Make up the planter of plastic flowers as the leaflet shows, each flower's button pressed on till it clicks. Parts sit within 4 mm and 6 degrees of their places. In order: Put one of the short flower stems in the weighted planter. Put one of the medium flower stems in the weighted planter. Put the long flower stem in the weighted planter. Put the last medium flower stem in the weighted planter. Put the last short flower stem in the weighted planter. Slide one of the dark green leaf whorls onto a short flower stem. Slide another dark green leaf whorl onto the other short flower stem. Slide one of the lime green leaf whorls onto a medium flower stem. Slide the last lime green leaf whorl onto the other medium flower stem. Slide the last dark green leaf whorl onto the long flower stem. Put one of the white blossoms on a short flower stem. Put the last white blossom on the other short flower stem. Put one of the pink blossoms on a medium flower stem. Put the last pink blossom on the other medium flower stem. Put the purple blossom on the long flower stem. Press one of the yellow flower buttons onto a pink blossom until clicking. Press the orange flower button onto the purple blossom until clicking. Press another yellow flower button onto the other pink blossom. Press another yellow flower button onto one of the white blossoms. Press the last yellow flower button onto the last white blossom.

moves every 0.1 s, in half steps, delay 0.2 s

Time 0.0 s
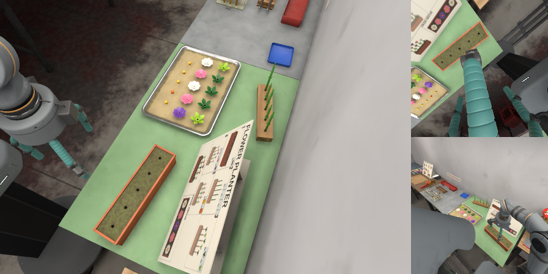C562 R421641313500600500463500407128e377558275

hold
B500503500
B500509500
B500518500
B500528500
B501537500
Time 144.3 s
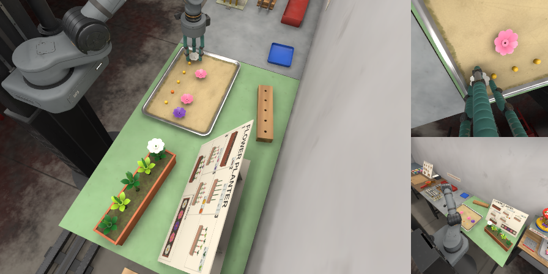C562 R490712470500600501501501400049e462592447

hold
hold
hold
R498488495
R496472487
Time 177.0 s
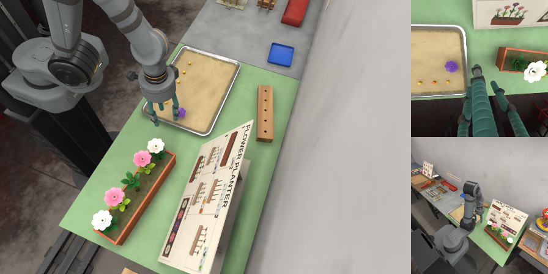C562 R468684370499600500534500406060e434560373

R531564576501502498500
R526558563
R520550548
R513536527
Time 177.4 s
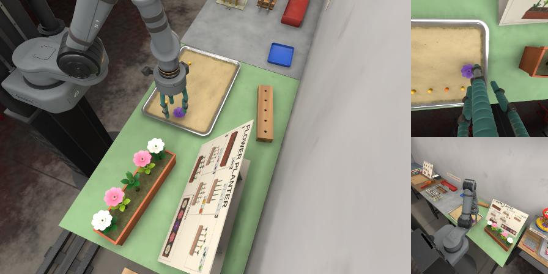C562 R474700389499600499532500405060e457569388

R506522510
R503510504
R501504503
hold
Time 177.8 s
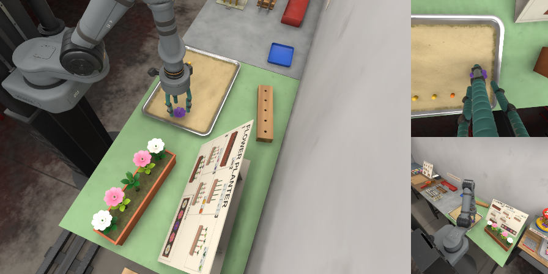C562 R476705392500600500532500405060e462574391

hold
hold
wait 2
R500508500
R501516498
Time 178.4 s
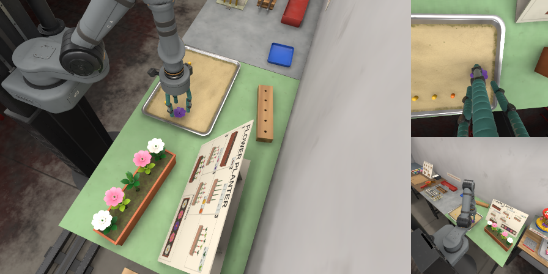C562 R476705393500600500533500405060e463574391

R503524499
R500528500
R500522500
R500514500
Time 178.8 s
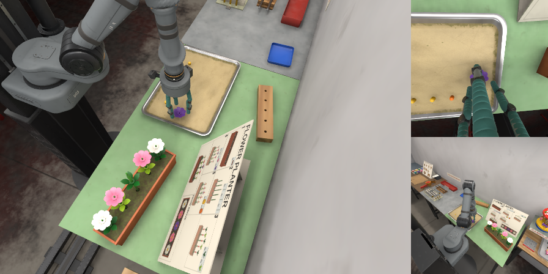C562 R476709393500600500532500405060e467578392

Re493508492
Re488504492
Re487502491
R500500500500500500484
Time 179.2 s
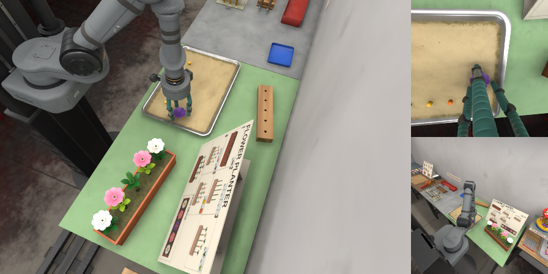C562 R476712393500600500533500405060e468580392

hold
hold
hold
hold
hold
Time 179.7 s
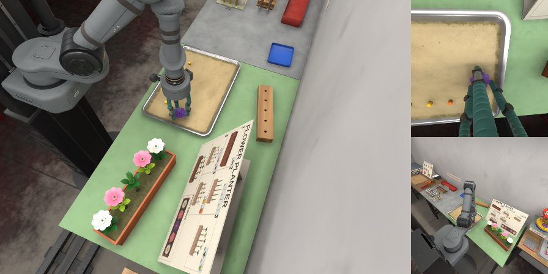C562 R476712393500600500532500405050e468580392

R500500500500500500492
hold
hold
hold
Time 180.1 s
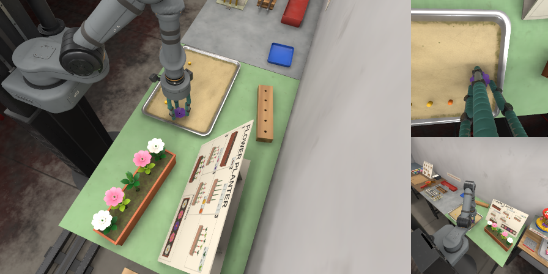C562 R476712393500600500533500405049e468580392

hold
R499488497e494488504
R497470492500502500500e480474499
R492448476500506500500e456456484
R486434457500510500500e436446467
R482428439502514501500e423446456
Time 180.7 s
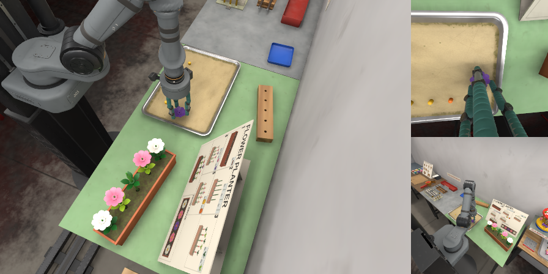C562 R476708391500600500532500405049e463574390

R478428428501516503500e417452451
R478428424499518502500
R476430423499518502500
R476430423499518502500
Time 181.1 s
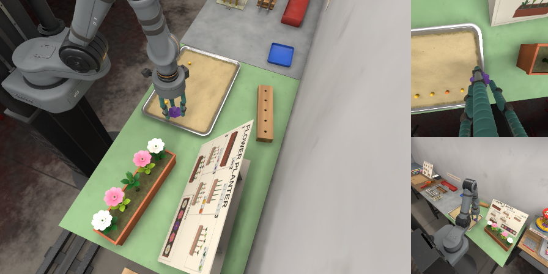C562 R473694380501600501523501403049e450565382

R477432421499518502500
R478432419499518502500
R477434418499518502500
R476438416499520502500
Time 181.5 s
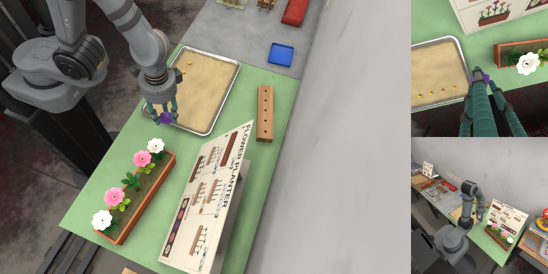C562 R467677362501600501508501400049e428558373

R473446412499520502500
R473454408499520502500
R473460403499522502500
R472462400499522502500
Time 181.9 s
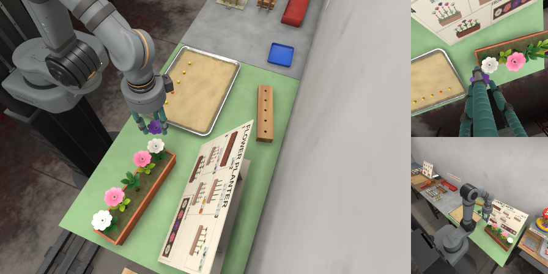C562 R462665346501600501496501400049e420557369

R470466400497522501500
R470474400497522501500
R471480402499522502500
R476490416500520500500
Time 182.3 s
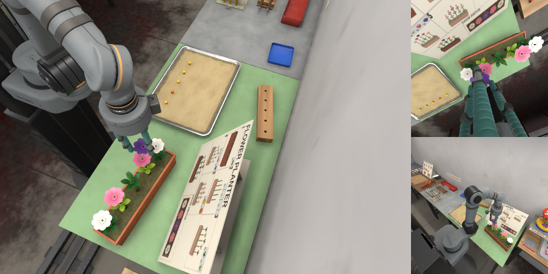C562 R456656325500600501480501402049e416557361

R481498432498516499500
R488504458498510499500
R493506478
R497506489497502501500
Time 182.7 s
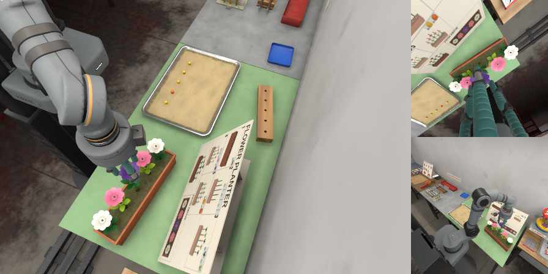C562 R450654306500600501465501406049e417559348

hold
hold
hold
hold
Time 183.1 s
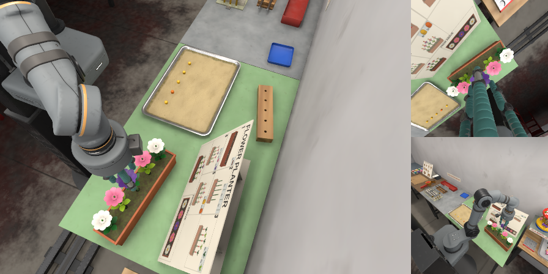C562 R450655304500600500463500407049e417560348

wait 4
R496502507
R493504519
R488506528
R486510531
R492514521
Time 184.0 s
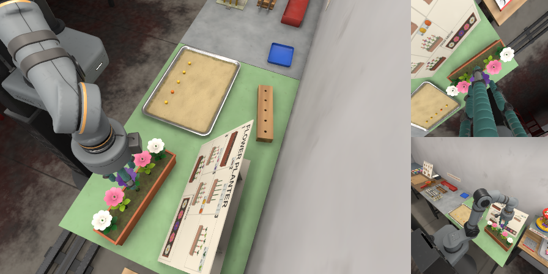C562 R449655306500600500463500407049e416559349

R496516507
R499520502
R500522500
R500518500
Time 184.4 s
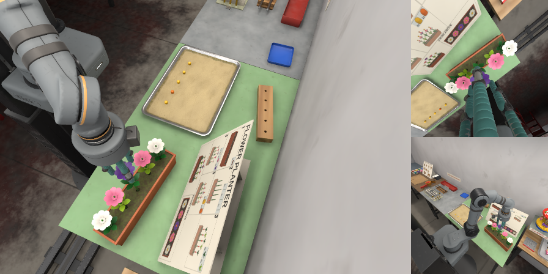C562 R447658310500600500463500407049e415558352

R500514500
hold
R500502500
hold
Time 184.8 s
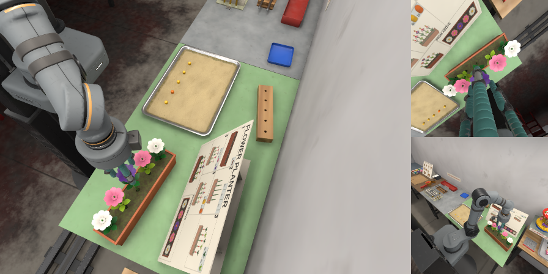C562 R447662310500600500464500407049e416559351

hold
R500502500500500500511
hold
R500500500
hold
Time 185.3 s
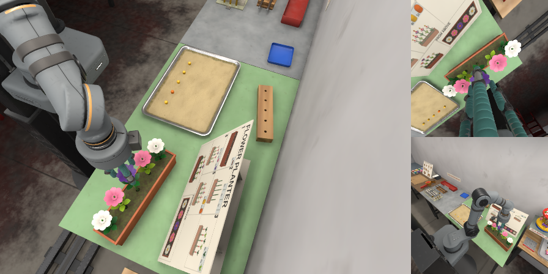C562 R447663310500600500463500407053e416559351

hold
hold
R501486503
R502474510
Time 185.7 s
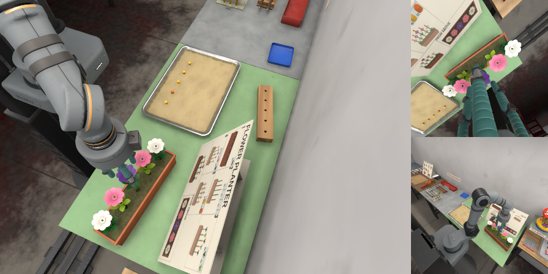C562 R447663310500600500463500407060e416559351

R505472534500502500500
R508478558500502500466
R514494583500504500500
R516510600502504501500
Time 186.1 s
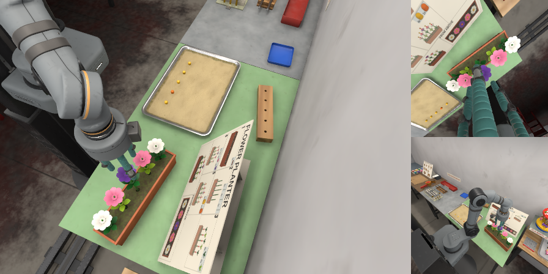C562 R448657317501600500463500407060e413557358

R515528602502504501500
R515542598502504501500
R514550595502504501500
R513548590
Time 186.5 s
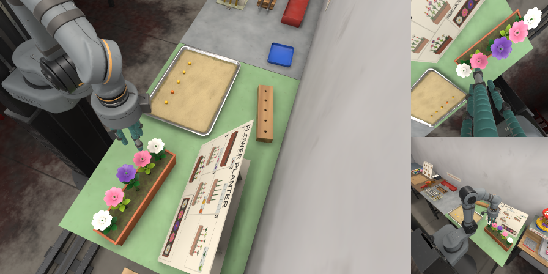C562 R451661336500600499460500408036e412557368

R510538568501502498500
R507526544501502498500e520500522
R506520532503502499500e527500530
R507518530e535502542
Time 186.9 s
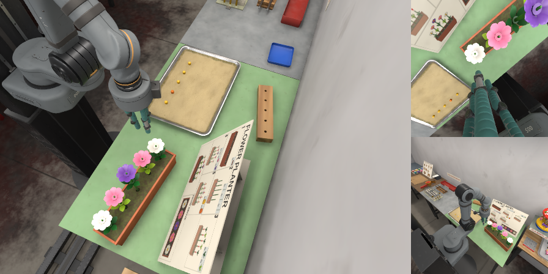C562 R454671354500600499458500409026e417557376

R505518534500502500500e532502543
R505524543e533504541
R508536558500502500500e540508545
R510544573e542512546
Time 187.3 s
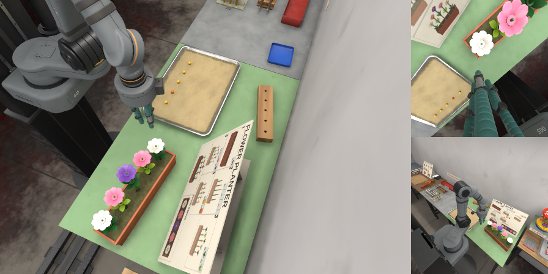C562 R455676361500600501457501410026e425557385

R514548583497504501500e540516545
R513552590e542522546
R514554590500504500500e540530550
R514554590e533536555
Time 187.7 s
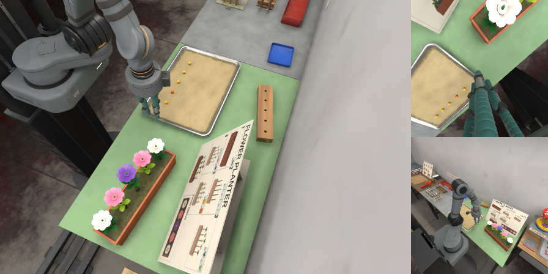C562 R458685376500600500455500411026e432560392

R514554592500504500500e531540558
R514554588e526542558
R512552573499502497500e518544552
R508544556e517538538
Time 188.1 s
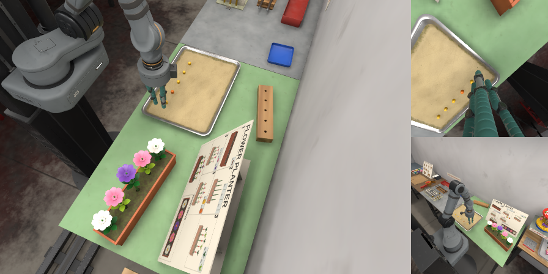C562 R461698396499600500452500412026e440568403

R505532534e516528522
R503522515
R502512505
hold
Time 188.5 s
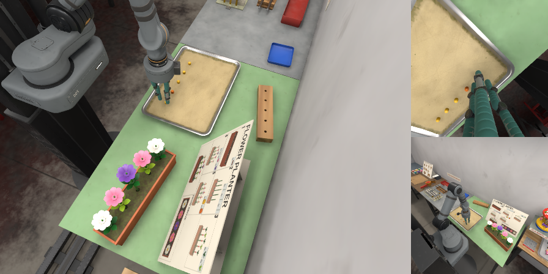C562 R462707406500600500452500412026e445576412

hold
hold
hold
hold
hold
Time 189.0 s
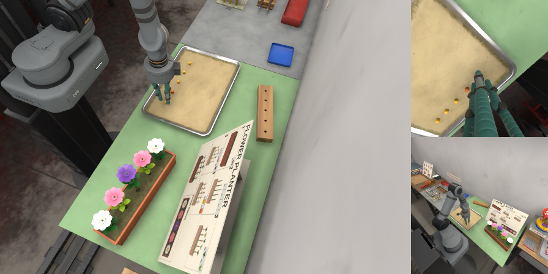C562 R462708407500600500452500412026e446577412

R499512502
R499524502
R499526502
R500522500
R500512500
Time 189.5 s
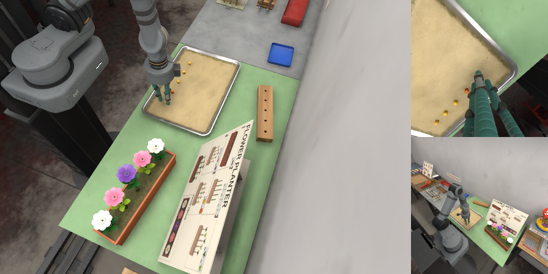C562 R462710407500600500452500412026e448579411

hold
hold
R500500500500500500483
hold
hold
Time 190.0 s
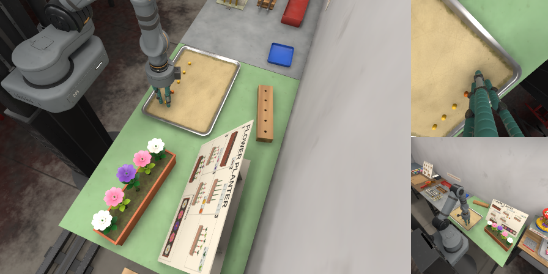C562 R462713407500600500452500412026e449581411

hold
hold
hold
hold
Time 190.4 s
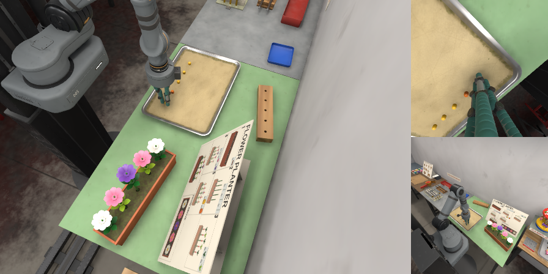C562 R462713407500600500452500413013e450581411

R500500500500500500490
hold
hold
hold
hold
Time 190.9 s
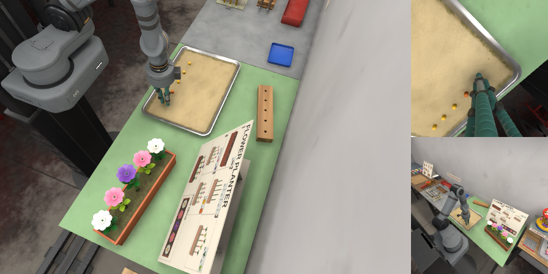C562 R462713407500600500452500413013e450581411

R499486497
R499468488
R495450466500502500500e460462486
R494436441500504500500
R493434420501506503500
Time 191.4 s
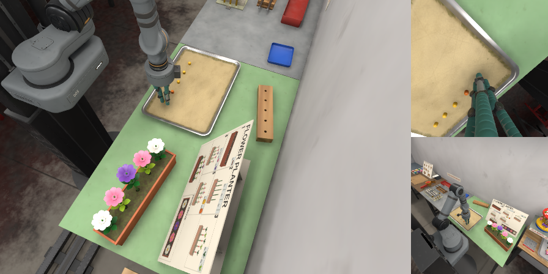C562 R462710406501600500452500413013e447579411

R494436410501506503500
R495440405499506502500
R493440404499506502500
R493440404499506502500
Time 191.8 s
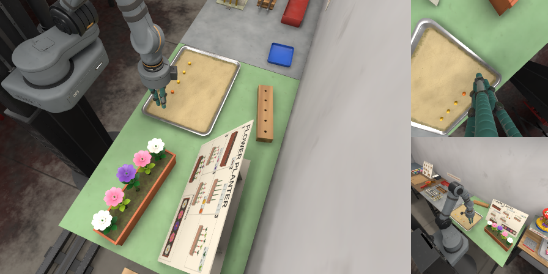C562 R461694388501600501448501415013e435567401

R493440404
R493442404499504502500
R493442404499506502500
R492442402499506502500
